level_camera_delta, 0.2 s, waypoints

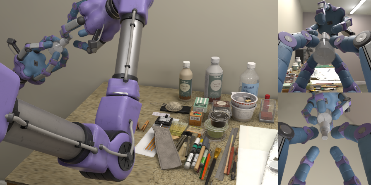R -200 257 984, -71 48 52, -29 -87 41, 39, tips 0 -29 179, 29 0 179, 0 29 179, -29 0 179. L -274 313 1017, 76 -57 -32, -65 -58 -49, 33, tips 0 25 178, 26 -1 178, -1 -27 178, -26 0 178. Camera 601, -1 42 91, 100 2 0

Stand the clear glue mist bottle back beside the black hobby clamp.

R491506503500500500501t500500500i500500500m500500500r500500500 L500500500500500500485t500478488i469501482m500531482r531500482
